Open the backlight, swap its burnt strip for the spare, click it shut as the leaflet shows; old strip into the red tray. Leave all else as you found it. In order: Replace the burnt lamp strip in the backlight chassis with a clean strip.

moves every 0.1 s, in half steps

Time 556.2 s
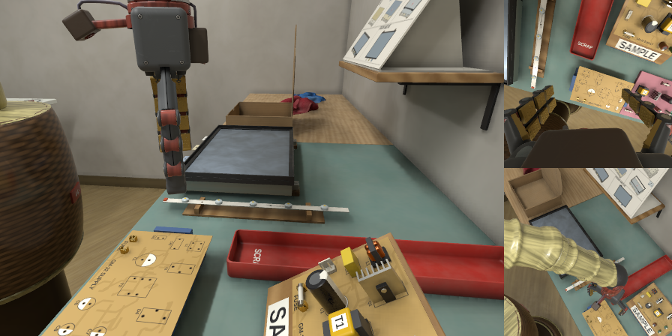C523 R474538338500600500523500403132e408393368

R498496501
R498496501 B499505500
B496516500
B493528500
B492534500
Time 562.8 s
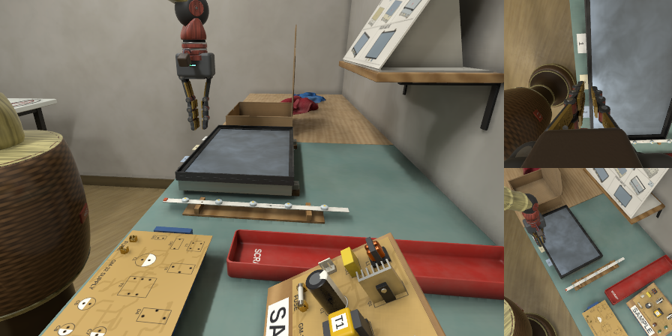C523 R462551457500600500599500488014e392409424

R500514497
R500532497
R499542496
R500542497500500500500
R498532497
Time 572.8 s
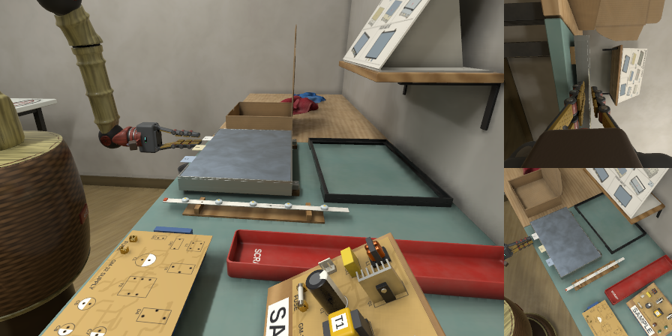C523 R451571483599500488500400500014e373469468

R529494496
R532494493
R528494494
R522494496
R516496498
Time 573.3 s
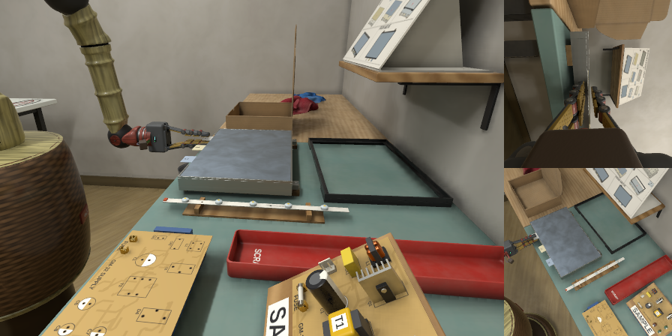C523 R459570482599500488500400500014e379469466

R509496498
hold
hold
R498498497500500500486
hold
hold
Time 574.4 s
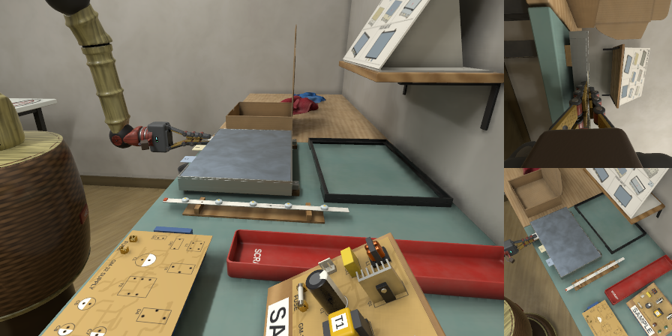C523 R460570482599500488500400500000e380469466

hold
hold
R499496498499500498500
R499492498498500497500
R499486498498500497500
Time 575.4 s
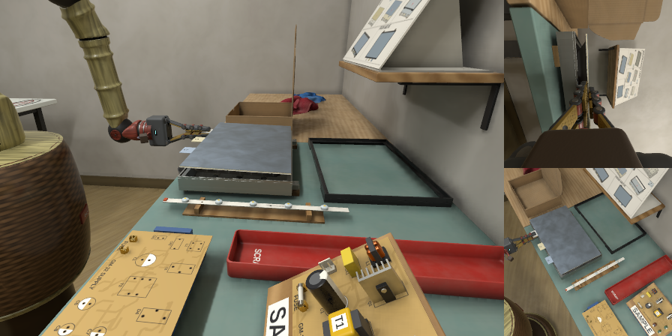C523 R460563482599497488498400501000e379465464

R508454497
R518458497
R538466494496500495500
R556472491
R566476491
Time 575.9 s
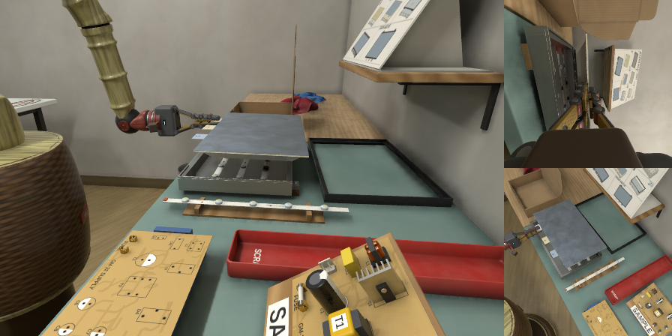C523 R470555481599497489497400501000e382458459

R568478491
R567482490
R567486490496500495500
R570490490
R570494490498500497500
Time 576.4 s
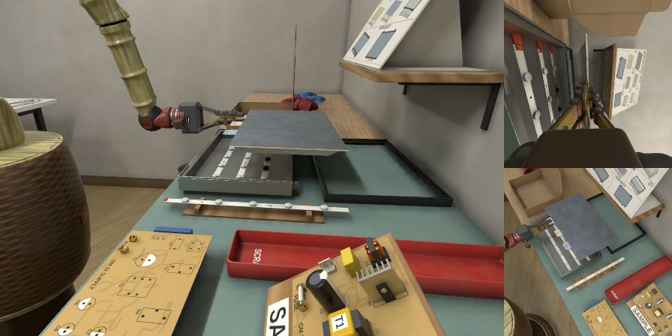C523 R490552478599496489496400502000e392458455

R570494490
R570494490
R572494489498500497500
R570496490
R566494491
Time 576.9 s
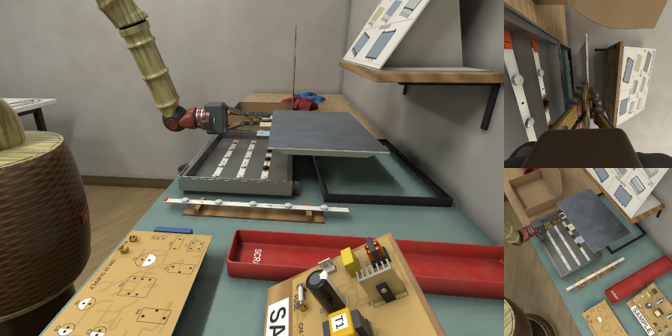C523 R509552476599497490497400502000e402461451

R558496491499500496500
R550494493499498496500
R538494494
R525494496
R515494496
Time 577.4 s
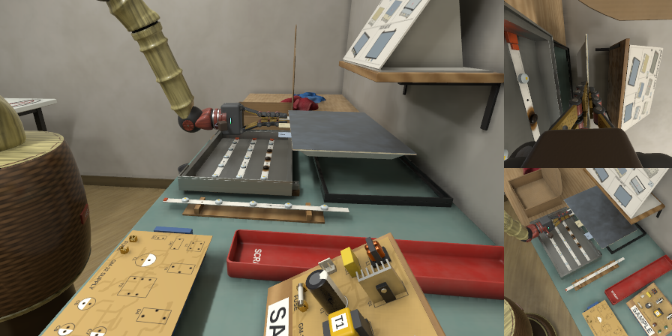C523 R520552474599496491496400501000e409464449

R506494498
hold
R499494498496500495500
hold
hold
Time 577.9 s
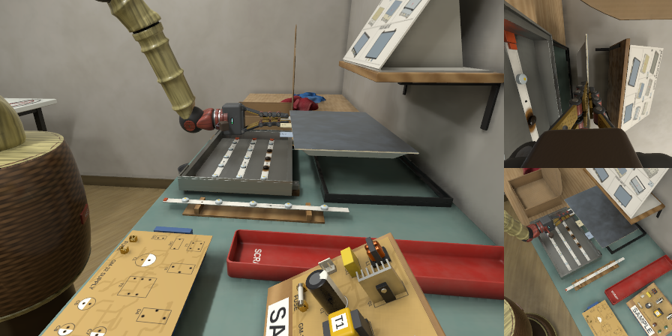C523 R521552474599496491496400502000e409464449

R499498498498500497500
R499504498497500500500
R499514498498500504500
R498520497499500506500
R498524497500500507500
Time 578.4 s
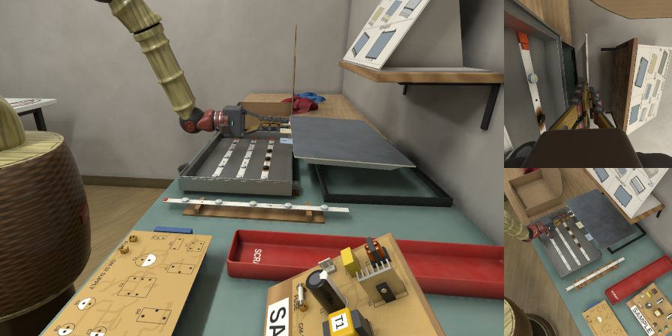C523 R521557474600502491502400501000e410464450

R498524497499500508500
R498524497499500508500
R498524497498500507500
R499522498499500506500
R499516498498500504500
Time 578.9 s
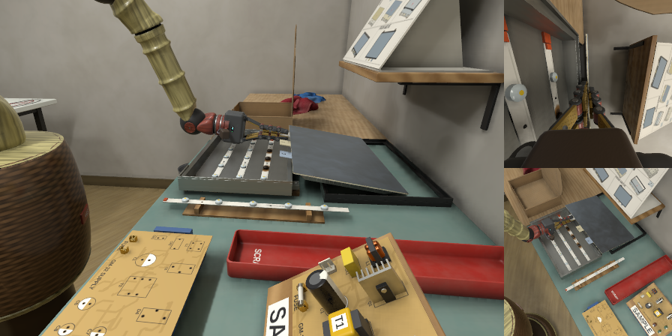C523 R521565474599512491512401499000e410465450

R498510497498500504500
R498506497
R498502497498500501500
hold
hold
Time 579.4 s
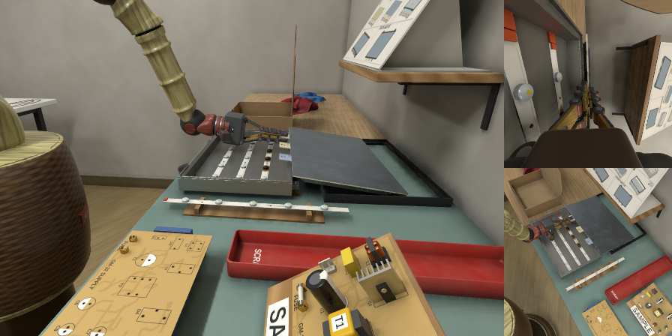C523 R521566474599513491513401499000e411465450

hold
R499500498501500504510
R499500498501500504506
hold
hold
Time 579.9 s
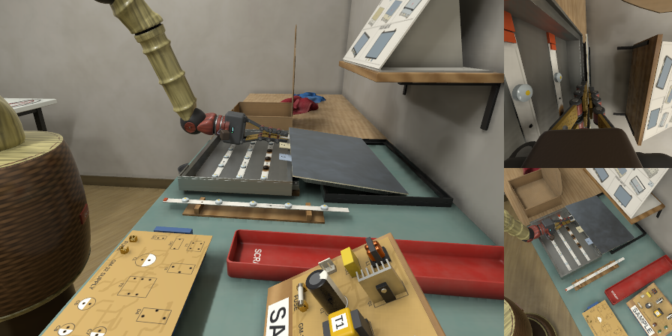C523 R521566474599514491514401498001e411465450

hold
R498500497500500503500
R495494496
R483492498
R470492500
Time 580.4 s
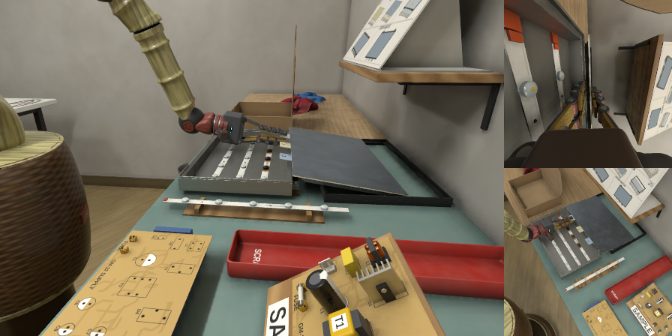C523 R518566474598516491516401499012e410464450

R458488501
R457484500501500502508
R458476491502502519500
R462464483503506538500
R466458475506506551500
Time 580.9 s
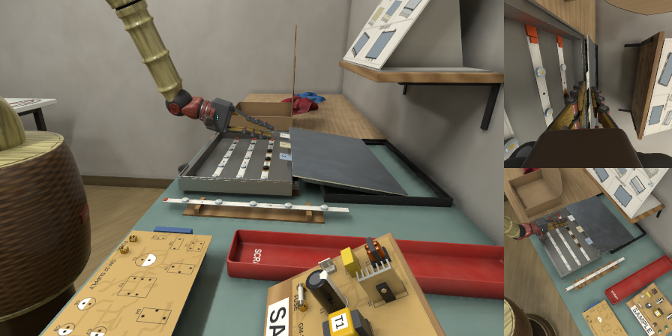C523 R508560473594533489533406496013e402451447

R468468467506504558500
R474480465507504562500
R479488466507502562500
R484492472505500554500
R486494475505500544500
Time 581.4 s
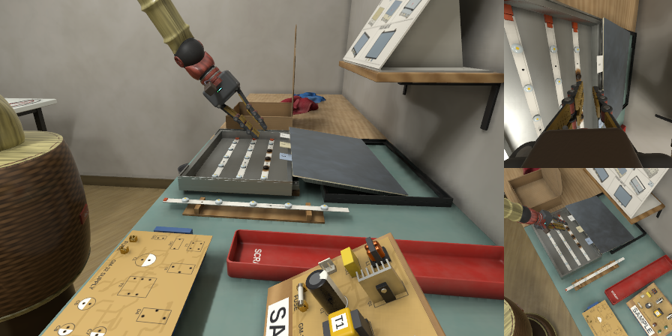C523 R501557465565575491575434491020e398426436

R486494478504500539500
R488494477505500536500
R489494476505502534500
R489496476504502532500
R490496477504500535500
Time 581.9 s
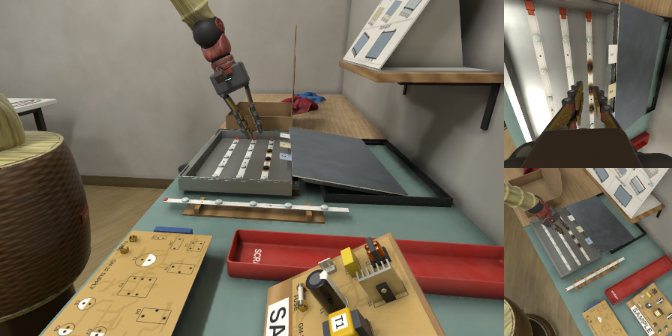C523 R498556459539592494591461488020e406416433

R487496472504500539500
R483496470505500546500
R482496473506500545500
R487496480506500538500
R491494484505500526500
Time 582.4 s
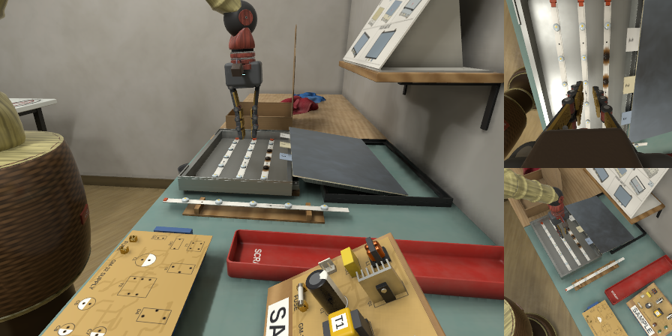C523 R495556453503600499599497488020e415418428

R494496489502500513500
R496496495
hold
hold
R516502495
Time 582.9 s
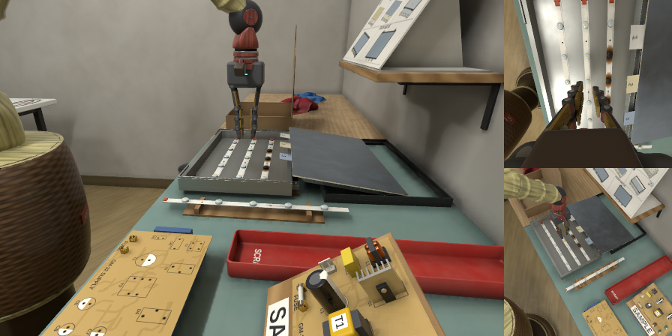C523 R494556452500600500599500488020e417419427

R535510494
R556518491
R562526489
R548532491
R526538495
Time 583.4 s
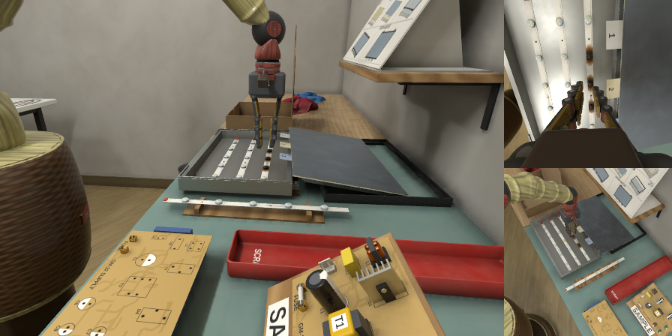C523 R508563451499600500599501488020e427428428

R509540496
R500536497
R498528497
R499518498
hold
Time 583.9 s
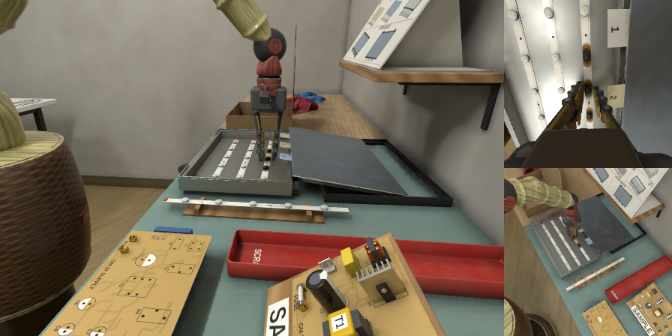C523 R509572451500600500599500488020e432433429

hold
R498496497500500500480
hold
hold
hold
hold
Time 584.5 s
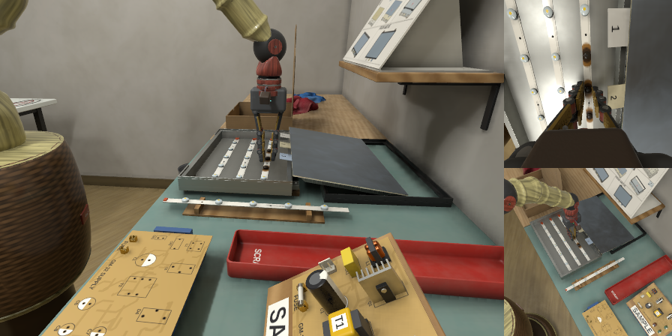C523 R509572450500600500599500488015e432434429

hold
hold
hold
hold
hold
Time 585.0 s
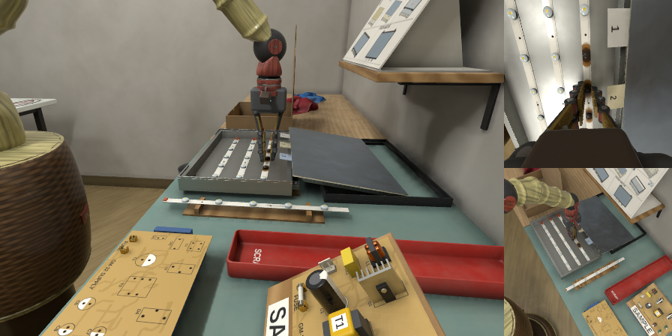C523 R509572450500600500599500488014e432433429

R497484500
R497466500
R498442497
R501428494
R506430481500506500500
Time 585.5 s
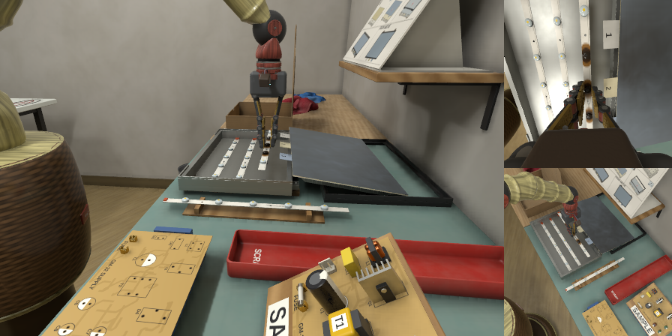C523 R509560450500600500599500487015e428428427

R511442464500514500500
R519464436501524502500
R527484412501536502500
R530498397500542500500
R531500394497542500500
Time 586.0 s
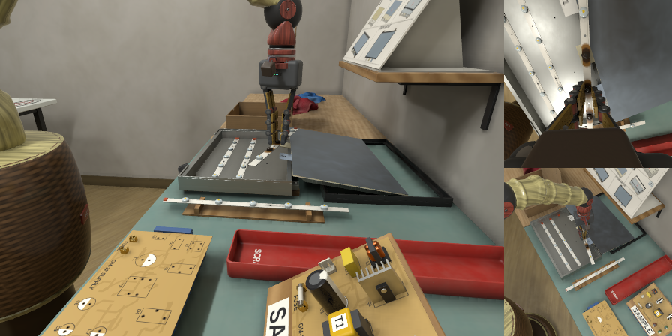C523 R515554429499600501591501459014e428426417

R529498396497542500500
R529500396499544498500
R529502396499544498500
R531500394499542498500
R531498394499542498500
